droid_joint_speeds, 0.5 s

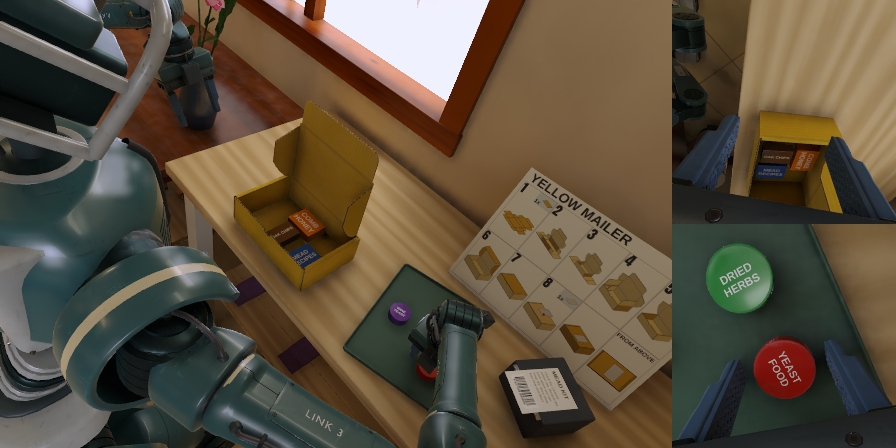R joints 82 72 -99 99 -101 64 -151, 468 -400 23, 19 0 -98, 1 -100 0, 64. L joints 84 79 -67 125 -77 87 -43, 374 275 214, 16 -26 -95, 99 0 17, 70. Torso joints 357. Base. Camera -23 -463 773, 56 42 -71, 73 -66 18

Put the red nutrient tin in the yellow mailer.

[-0.01, 0.01, 0.00, 0.00, 0.00, -0.02, 0.00, 0.71, 0.00, 0.00, 0.00, 0.00, 0.00, 0.00, 0.00, 0.36, 0.000, 0.000, 0.000, 0.000]
